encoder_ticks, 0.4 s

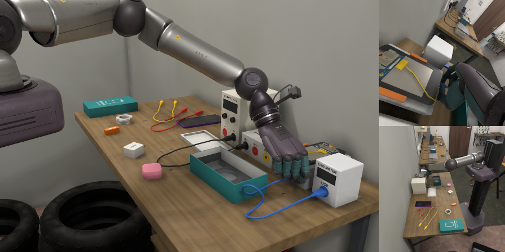R joints -9 89 -65 79 48 37 69, 516 -368 17, 10 -8 -99, -36 -93 3, 1, tips 15 36 106, 18 59 109, 7 45 63, -10 42 56, -22 41 51. Torso joints 791. Base. Camera -145 -692 408, 67 65 -35, 70 -72 0
1945,3061,1311,2950,2592,2466,2831,1,15,36,106,18,59,109,7,45,63,-10,42,56,-22,41,51,791,0,0,2048

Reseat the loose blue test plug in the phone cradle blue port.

1945,3063,1309,2944,2591,2470,2835,0,22,61,88,25,32,86,7,45,63,-10,42,56,-21,42,51,791,0,0,2048
